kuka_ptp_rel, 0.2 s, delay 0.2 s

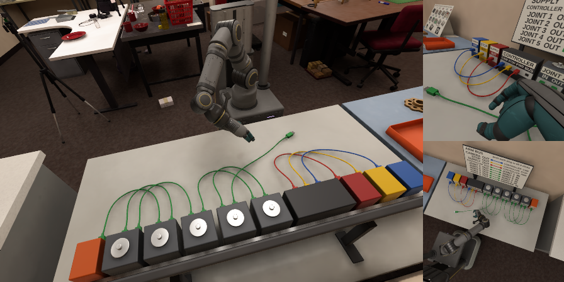R joints 59 22 24 98 43 73 -63, 436 -112 83, -20 53 -82, 93 37 1, 15, tips 13 20 104, 13 59 106, 5 37 62. Torso joints 389. Base. Camera 918 -309 611, -68 8 -72, 21 97 -9

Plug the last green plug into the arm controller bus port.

SET_base({forward -4.3, left 43.1, turn_left 0.01})
